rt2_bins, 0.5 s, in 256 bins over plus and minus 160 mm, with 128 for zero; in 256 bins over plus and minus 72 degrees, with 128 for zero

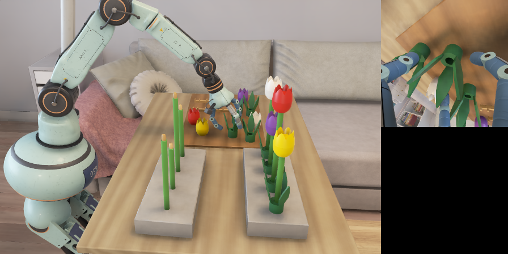R 583 96 70, 43 7 -90, -45 88 -15, 87, tips 0 -52 147, 45 25 147, -44 26 147. Base. Camera 533 -1145 665, -8 89 -45, 100 8 -1

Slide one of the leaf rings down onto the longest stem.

0 130 129 119 128 128 128 123 128 135 128 123 125 128 133 125 128 128 128 128
